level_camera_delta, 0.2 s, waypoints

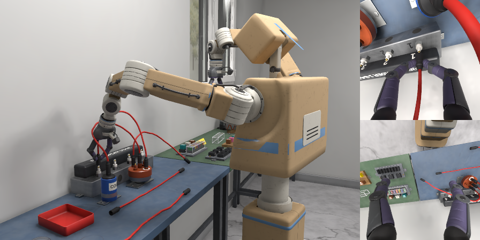R 167 124 1501, 0 100 0, -63 0 -78, 126, tips 0 -74 146, 0 74 147. L -317 325 1198, -31 91 27, -66 0 -75, 9, tips 0 12 144, 0 -13 146. Base. Camera 465, 0 15 99, 100 0 0

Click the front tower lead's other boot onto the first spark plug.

R500500500 L500506500501500500491t500461471i500556443
